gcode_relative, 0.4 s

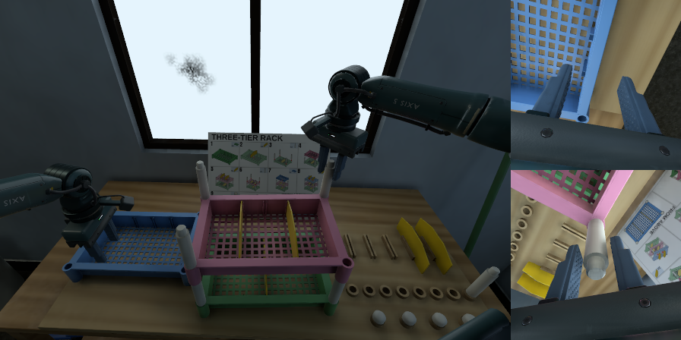R 488 -374 308, 0 0 -100, 93 36 0, 32. L 584 168 159, 0 0 -100, -92 40 0, 50. Base. Head -22 37. Camera 111 -32 666, 75 -29 -60, -37 -93 0

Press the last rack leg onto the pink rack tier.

T1 G91 G1 X-0.4 Y-0.2 Z30.6
